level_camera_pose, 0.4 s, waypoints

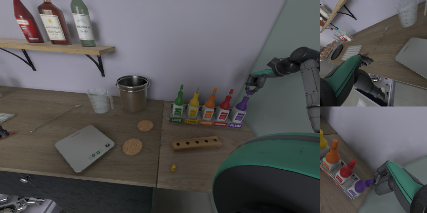R 485 236 539, 0 100 4, -19 -3 98, 1, tips 11 35 124, 17 57 125, 7 45 63, -10 43 56, -22 41 51. L -473 319 215, 0 100 0, 58 0 -81, 96, tips 15 12 123, 21 -106 124, 4 -106 125, -13 -107 122, -28 -104 102. Base. Head -36 29. Camera 473, 3 56 83, 100 -6 0
R621559385500600504481497598001t500500500i500500500m500500500r500500500l500500500 L382580304500600500558500419096t500500500i500500500m500500500r500500500l500500500 B500500500 E500500

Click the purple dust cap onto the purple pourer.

R621560385500600503481497598000t505519493i503481492r500499500 E505504
